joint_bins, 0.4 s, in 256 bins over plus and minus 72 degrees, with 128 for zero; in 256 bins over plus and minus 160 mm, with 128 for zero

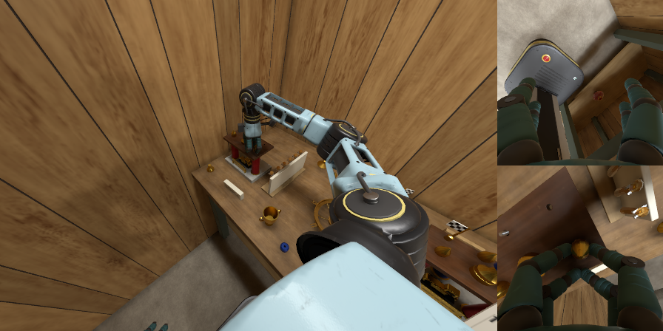R joints 61 62 -51 81 -105 101 41, 507 -428 932, 0 0 -100, -88 48 0, 18, tips 19 -17 130, 19 18 131, -19 6 127, -19 -5 127. L joints -42 12 0 132 -150 81 -40, 239 171 709, 11 -37 -92, 67 -65 34, 112, tips 19 66 131, 19 -66 131, -19 -66 131, -19 66 131. Torso joints 672. Base. Head -42 45. Camera 112 -56 1375, 53 -47 -71, -67 -74 0

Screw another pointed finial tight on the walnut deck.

127 134 126 136 132 126 60 73 128 119 129 128 139 129 128 140 131 128 114 131 128 128 128 128 128 128 128 255 128 128 128 128 128 128 128 128 128 128 128 128 128 128 128 128 128 128
